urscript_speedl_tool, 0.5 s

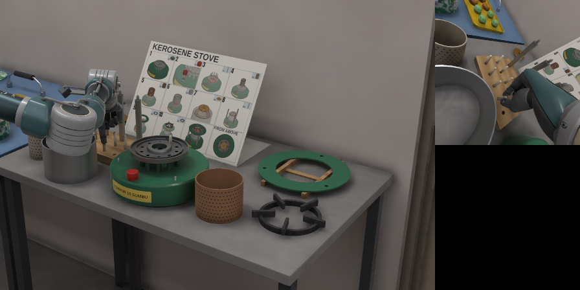R -315 771 1795, 0 100 -1, -9 1 100, 0, tips 15 34 125, 17 52 126, 6 43 73, -10 40 65, -21 39 59. Base. Camera 840, 0 40 91, 100 -1 0

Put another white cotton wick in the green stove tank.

speedl(in_tool([-0.027, -0.022, -0.115, 0.00, 0.00, 0.09]), a=5)
rq_move(255)
set_thumb([0.000, 0.000, 0.000])
set_index([0.000, 0.000, 0.000])
set_middle([0.000, 0.000, -0.005])
set_ring([0.000, 0.000, -0.004])
set_little([0.000, 0.002, -0.005])
set_base([0.000, 0.000, 0.000])
